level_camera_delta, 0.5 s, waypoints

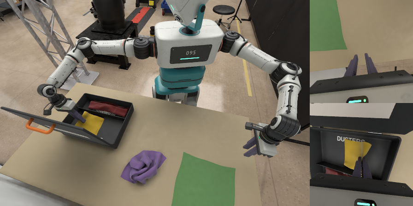R -457 726 429, 27 96 -8, -92 28 26, 3. L 442 698 229, 0 100 0, 28 1 96, 28. Base. Camera 780, -2 79 61, 100 2 0

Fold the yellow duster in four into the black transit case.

R473521508496500487497 L500500500 B500500500
